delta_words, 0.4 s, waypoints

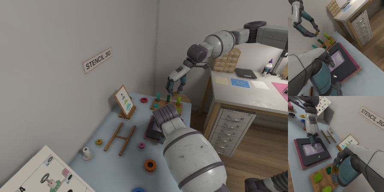R 196 486 748, 1 100 0, -96 1 -28, 18, tips 22 37 152, 33 78 155, 8 73 153. L 107 593 500, -15 99 1, -32 -4 -95, 39, tips 22 -19 141, 22 -103 145, 8 -54 93. Base. Camera 625, 0 57 82, 100 -1 0

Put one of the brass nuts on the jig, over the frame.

R up 1 close 15t504533488i497480493m500486494 L left 1 up 92 away 1 tipaway 0 close 3t501499499i501505498m500500500 B500500500
